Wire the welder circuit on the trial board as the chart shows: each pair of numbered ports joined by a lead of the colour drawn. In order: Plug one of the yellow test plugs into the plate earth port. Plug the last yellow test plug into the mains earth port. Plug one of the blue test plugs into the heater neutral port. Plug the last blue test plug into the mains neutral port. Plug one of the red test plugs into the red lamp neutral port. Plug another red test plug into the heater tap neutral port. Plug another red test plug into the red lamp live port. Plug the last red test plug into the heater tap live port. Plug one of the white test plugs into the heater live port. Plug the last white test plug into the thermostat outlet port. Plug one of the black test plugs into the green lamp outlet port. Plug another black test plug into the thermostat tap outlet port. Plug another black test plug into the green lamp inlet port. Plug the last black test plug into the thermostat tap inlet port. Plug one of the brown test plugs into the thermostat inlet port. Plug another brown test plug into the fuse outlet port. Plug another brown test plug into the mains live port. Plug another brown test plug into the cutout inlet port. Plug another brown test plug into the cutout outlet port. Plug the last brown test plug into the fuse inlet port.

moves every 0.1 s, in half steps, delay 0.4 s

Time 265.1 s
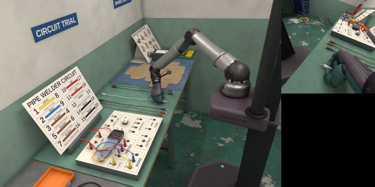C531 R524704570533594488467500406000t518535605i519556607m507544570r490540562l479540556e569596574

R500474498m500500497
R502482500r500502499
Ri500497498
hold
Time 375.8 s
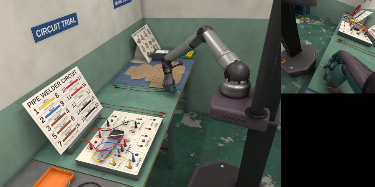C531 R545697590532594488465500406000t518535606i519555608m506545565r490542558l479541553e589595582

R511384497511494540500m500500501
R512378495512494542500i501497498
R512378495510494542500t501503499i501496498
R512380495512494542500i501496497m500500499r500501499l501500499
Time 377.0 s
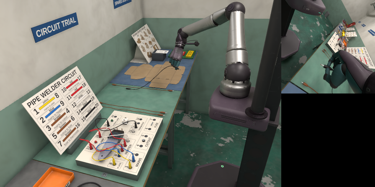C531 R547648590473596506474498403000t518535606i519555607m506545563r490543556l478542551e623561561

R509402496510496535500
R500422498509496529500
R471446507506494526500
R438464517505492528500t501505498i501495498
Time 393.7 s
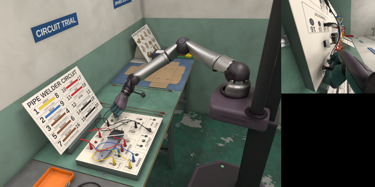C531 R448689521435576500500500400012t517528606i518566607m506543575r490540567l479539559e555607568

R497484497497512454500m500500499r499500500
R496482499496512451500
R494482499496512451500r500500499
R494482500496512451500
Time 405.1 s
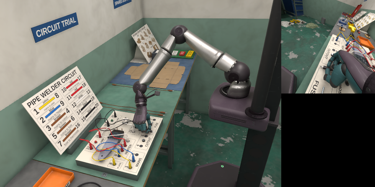C531 R497691483532594487463500407000t517534607i519555609m506543574r490540566l478539559e545584547

R502486500m500500497r500500497l501500498
R502478500t501509496m500500497l501500498
R504474501m500500497r500500497l500500498
R504470501
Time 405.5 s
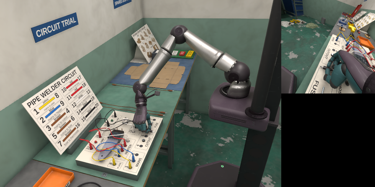C531 R497691483532594487463500407000t517534607i520555609m506543571r490540563l479539557e545584547

R504470501m500500497r500501497l500500498
R502476500
Rm500500497r500501498l500501498
hold
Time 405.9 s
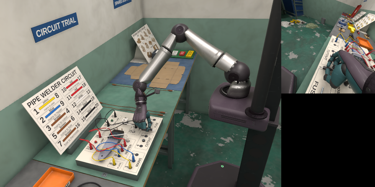C531 R497687483531594488463500407000t517534607i520554609m506543567r490540560l479539554e547581547

hold
Rm500501499r500501499l500501499
hold
R504494501499498504500t501510495i501491494m500501499r500501499l500501499
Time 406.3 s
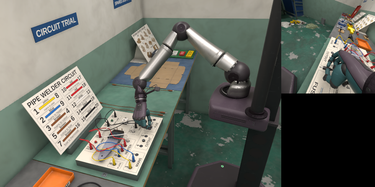C531 R497684483532594487463500407000t517534607i520554609m506543564r490541557l478540552e548579547

R504484501497496512500
R503470503497494522500
R503456503494492532500
R503446505492490539500
R503442505491488543500
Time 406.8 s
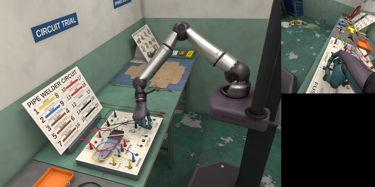C531 R497684483530595487464499407000t517534607i521554609m506545563r490542556l478542551e548579547

R500446508493488546500
R497452512493488546500
R492464515493488546500
R489472520491488545500
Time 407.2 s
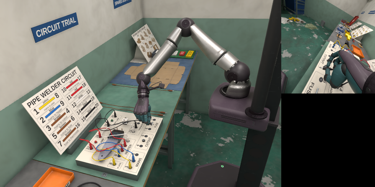C531 R497676483511598485470489405000t517534607i521554608m506545563r490542556l478542551e557575553

R486480523491488545500
R483486527491488545500
R483492529493488546500
R478498532493488546500
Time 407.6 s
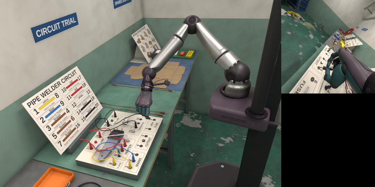C531 R494670485487597481481479404000t517534607i521554608m506545563r490542556l478542551e565577562

R477502535493488546500
R475506535493488546500
R474508537493490546500t502510495r499501499
R472510536493490546500
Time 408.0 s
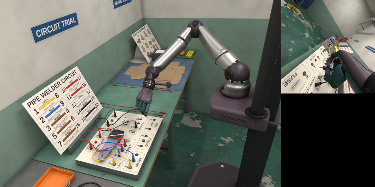C531 R490668490464590475495471404000t517534607i521554608m506545563r490542556l478542551e572587572

R472510536493488546500
R473512534493488546500
R473518534493488544500
R475528533492488541500
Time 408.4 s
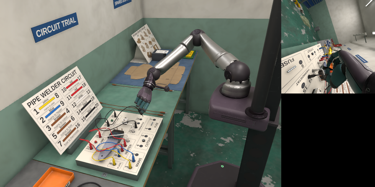C531 R485668495444576468509468406000t517534607i521554608m506545563r490543556l478542551e578604581

R481536526494490533500
R488540516
R497534505t502511494
hold
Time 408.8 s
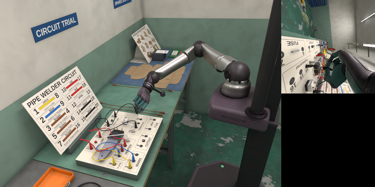C531 R480671501429559461524468408000t517534607i521554608m506545563r489543556l478542551e583624585

hold
hold
hold
R503504495513500499500e489460501
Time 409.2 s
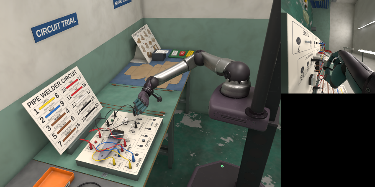C531 R478676503425551458529469410000t517534607i521554608m506545563r489543556l478542551e584634584

R507508489527500499500
R510510486538498497500
R512512484540498496500
R512516484538498495500
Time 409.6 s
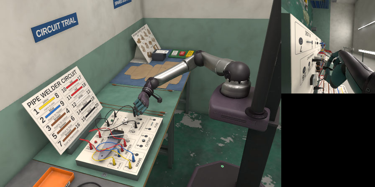C531 R478677503425552459529470409000t517534607i521554608m506545563r489543555l478542551e584633584

R512520486536498497500
R509520490525498498500
R505516495
R504512499
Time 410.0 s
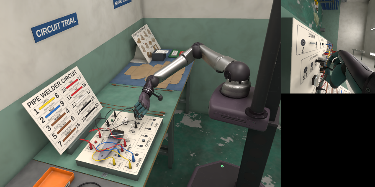C531 R479679501427561470529489405000t517534607i521554608m506545563r489543555l478542551e578617583

hold
hold
hold
hold
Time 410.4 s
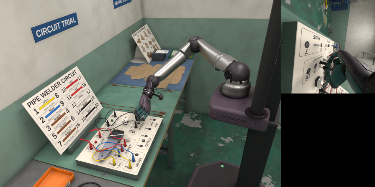C531 R480683500428565477530500405000t517534607i521554608m506545563r489543556l478542551e575610581

R504498501
R503500503
R505502503
R503506503
R504510501
R504510501
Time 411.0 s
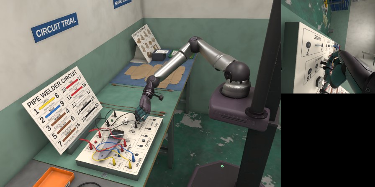C531 R481683500428565477530500405000t517534607i521554608m506545563r489543556l478542551e575610581

R506510501
R505508503t503511494i499492496
R506506501
R504504501
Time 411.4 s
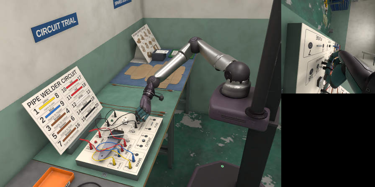C531 R481685501428565477530499405000t517534607i521554608m506545563r489543555l478542551e575612581

hold
R504504501
Rt499506498i501493496m500501500
R505500503
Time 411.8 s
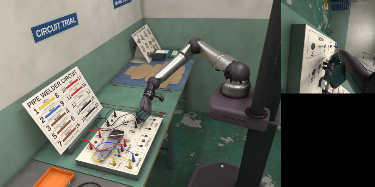C531 R481686501428565477530500405000t518534607i518555609m506545563r489543555l478542551e576612581

R505500503
R507502504t500507497
R505502503i497495497
hold
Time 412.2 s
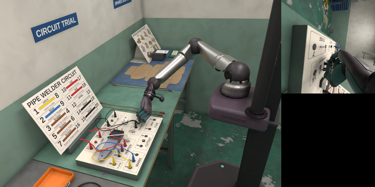C531 R482686501428565477530500405000t518540605i523549607m506545563r489543555l478542551e576613582

Rt500504499i496498499m500501498r500501498l500501499
Rt500501500i497500500m500500499r500501499
R502494499t500498500i498502500m500499502r500499502l501499501
R502488499t499492501i499509500m500499505r500499503l501498505
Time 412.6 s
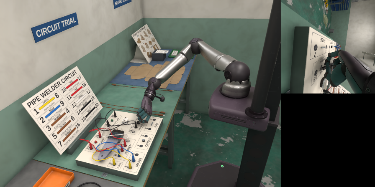C531 R482687502428565477530500405000t518540605i524549607m506545563r489543555l478542551e577613582

R502488499t499489502i498514500m500499508r500498507l501497506
R500492500500500498500t500490502i498513500
R500494500503502488500t500495500i498507500m500500506r500498507
R498494500506506475500m500499505l500500502
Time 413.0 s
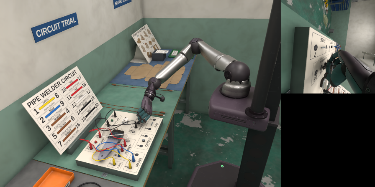C531 R483686502428565477530500405000t518537606i520553608m506545564r490542557l478541552e577613582

R499492498509508465500
R499492498508510461500l501500502
R499492498508510459500r500500501l501500502
R497492497508510459500
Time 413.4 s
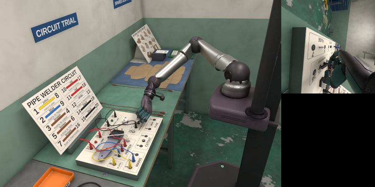C531 R482685502431569478529499404012t517528607i518566608m506544572r490540565l478539557e575608580

R497492497511508457500
R497494497511510457500
R496494499511510457500
R496494499508510459500
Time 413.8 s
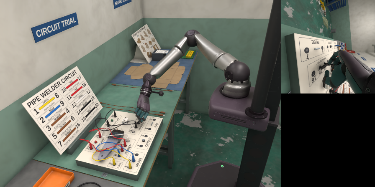C531 R482685502448584485523497403011t517528607i518566608m506543574r490540566l479539559e566595573

R496494499508510459500
R496494499508508459500
R496494499510510459500
R496496499510508459500
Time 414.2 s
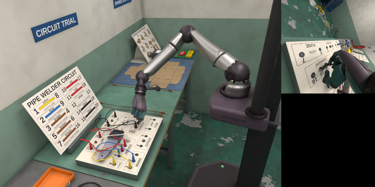C531 R482685502470595492517498402011t517528607i518566608m506543574r490540566l479539559e558588563

R498496500507506471500
hold
R502498500501502494500
R502498500
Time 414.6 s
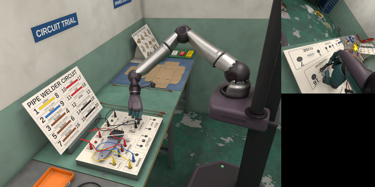C531 R482684502493600498512499401011t517528607i518566608m506543574r490540566l479539559e550586555

hold
hold
R503498503t500505500i500495500
R505500503
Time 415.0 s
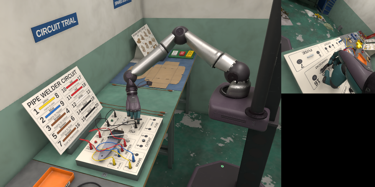C531 R482684502500600500510500401011t517528607i518566608m506543574r490540566l479539559e547586552

Ri500494500
R505500503i501494500
Rt500501500i501494500
Rt500502500i501494500
R502498500t500503499i500494499
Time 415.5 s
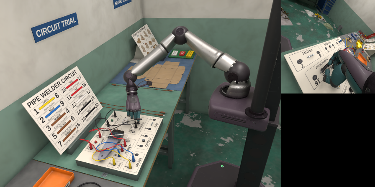C531 R483684502500600500510500401005t517533607i518561608m506543574r490540566l479539559e548586552

Rt500503499i500495499
R500500500t500503500
R498502500t500503501
R500506500t500503500i500499500
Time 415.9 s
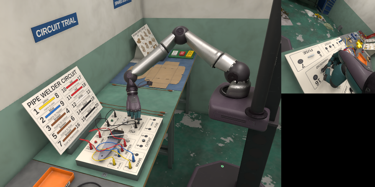C531 R483684503500600500510500401000t517535607i519554608m506543574r490540566l479539559e548586552

R501510502t500504500
R500512502t500500499
R496510499t501503498i501496498m500500499r500500499
R499506496m500500497r500500497l500500498
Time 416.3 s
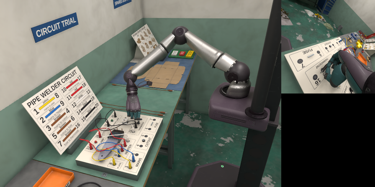C531 R482685502500600500510500401000t517538607i519552608m506543574r490540566l479539559e547587552

R503504495t501507497i501493496
R507504498t501511494i502490493m500500497r500500497l501500497
R510504500t502513493i503489492m500500497r500500497
R509504504m500500497r500500497l501501498
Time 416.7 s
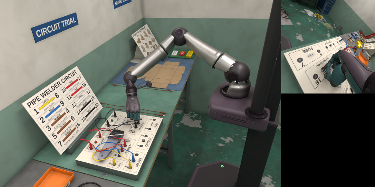C531 R482687502500600500510500401000t518539606i520551608m506543573r490540565l479539559e546588552

R506504508m500500497r500500497l501501498
R500504508m500500497r500500497l500500498
R496504507m500500497r500501497l500500498
R498502501m500500497r500501497l500500498
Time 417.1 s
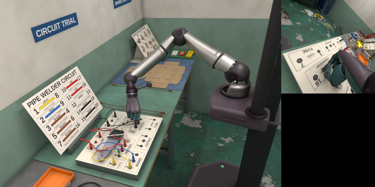C531 R483687502500600500510500401000t517540606i519550607m506543569r490540562l479540556e547588552

R501500496m500500497l500501498
Rm500501498r500501498
Rr500501499l500501499
Rm500501499r500502499l500501499
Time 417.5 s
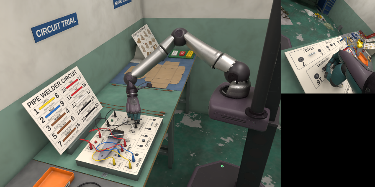C531 R482688503500600500510500401000t517540606i519550607m506543565r490540558l479540553e546589553

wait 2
Rt502511494i502491494m500500501l500500501
Rt501502497i500501497m500499505r500499502
Rt500492500i498512500m500499510r500498505l501498504
Rt500488502i498515501m500500507r500498509l501497507
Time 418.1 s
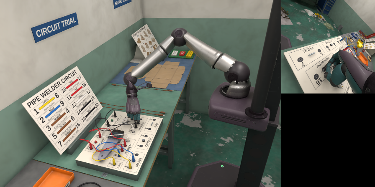C531 R482688502500600500510500401000t517540606i519550607m506545563r490543556l478542551e546589552

Rm500500504l501498506
Rt500494501m500500504
Rt500498499m499501506r500500502l500500502
Rm499502506
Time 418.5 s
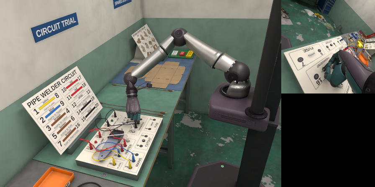C531 R482688503500600500510500401003t518534606i518560607m507543570r490540561l479540555e546589552

Rm499502505
Rm500502504
hold
hold
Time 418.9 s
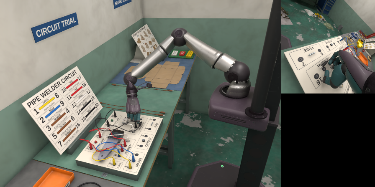C531 R482688503500600500510500400011t517528606i517566608m506543574r490540566l479539559e546589553

R503490497m500502502
R503478497
R503460495m500502501
R503444497
R502432500m500501499
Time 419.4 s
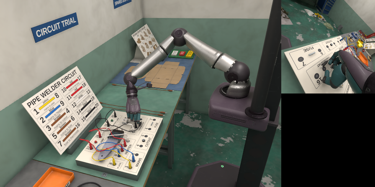C531 R482688503500600500510500400011t517528606i517566608m506543576r490540566l479539560e546589553

R502426500m500500498
R502430500
R502442500m500499498
R502458500
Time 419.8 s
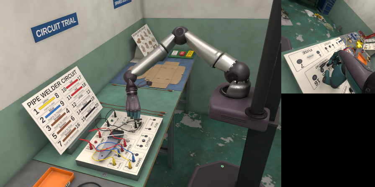C531 R482682502500600500510500401012t517528606i517566608m506545577r490540566l479539560e549584552

hold
hold
hold
hold
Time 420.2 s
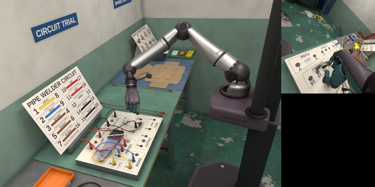C531 R482671502500600500510500401012t517528606i517566608m506544575r490540566l479539560e551579551

R504500501497494503500t500501500i500499500
R508502502494486509500
R510504502490476516500
R513506505484468521500
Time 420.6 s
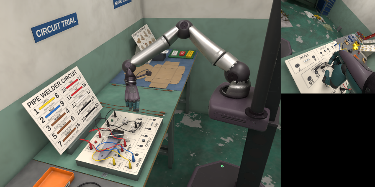C531 R482669502500600500510500401011t517528606i517566608m506544574r490540566l479539560e552578551

R513506505484464525500
R515508506482462524500
R513508505482460524500
R513508505482460524500
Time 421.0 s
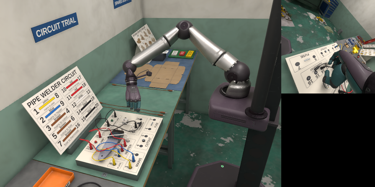C531 R483670502493600495521496402010t518529606i517565608m506544574r490540566l479539560e553580554

R513508505484460525500
R513508505484462525500
R513508505482462524500
R511508505482462524500
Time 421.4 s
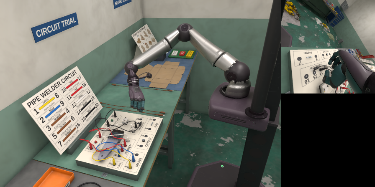C531 R484671503482597482544491410010t518529606i517565608m506544574r490540566l479539560e555586560

R511508505482460524500
R511510505482460524500
R509510504484460525500
R509510504484462525500
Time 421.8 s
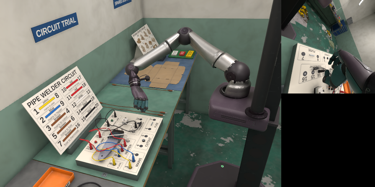C531 R486673503474591467563490423010t518529606i517565608m506544574r490540566l479539560e556593564

R508518502484462525500
R506526500482464524500
R502540492487472519500
R499548487491482512500
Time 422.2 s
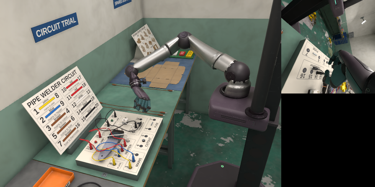C531 R487674503471583452580494441010t518529606i517565608m506544574r490540566l479539560e556599567

R496548484497490505500
R497538487e485536494
R498524491
hold
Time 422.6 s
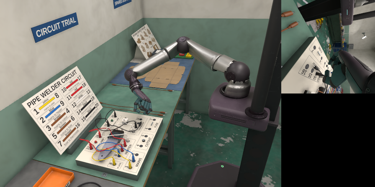C531 R487679502471575440590500456010t518529606i517565608m506544574r490540566l479539560e554607567

hold
hold
R501504496
R500510494
